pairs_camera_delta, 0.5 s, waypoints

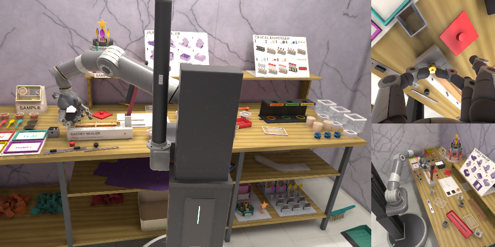R -593 -3 1537, 0 87 50, 47 -44 76, 11, tips 0 -20 158, 30 94 176, 0 15 160, -30 95 176. Base. Camera 739, 7 -91 -40

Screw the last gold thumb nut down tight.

position x=-2 y=+1 z=-1 rotation rx=-4.1 ry=+59.7 rz=+25.7 grip=-11 thumb thumb_x=+0 thumb_y=+9 thumb_z=-5 index index_x=+0 index_y=+0 index_z=+0 middle middle_x=+0 middle_y=-14 middle_z=-8 ring ring_x=+0 ring_y=+0 ring_z=+0 | base forward=+0 left=+0 turn_left=+0.0
